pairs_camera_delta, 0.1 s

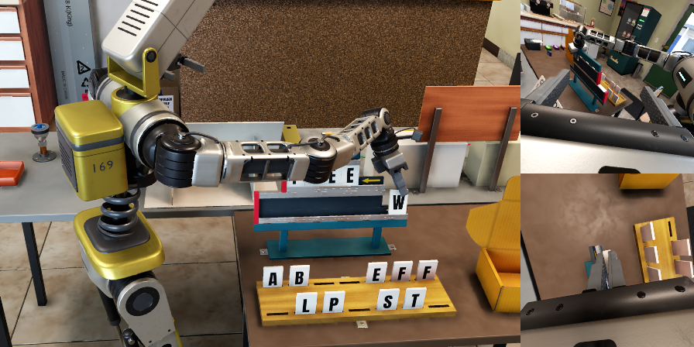R 375 44 1565, 40 86 33, 11 31 -95, 6. L -204 -278 1633, 79 39 -48, -60 31 -74, 110. Base. Camera 1804, 4 -87 -50

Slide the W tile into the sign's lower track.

R: position x=+0 y=-3 z=+9 rotation rx=+0.2 ry=+0.0 rz=-0.2 grip=-6 | L: position x=+0 y=+0 z=-1 | base forward=+0 left=+0 turn_left=+0.0
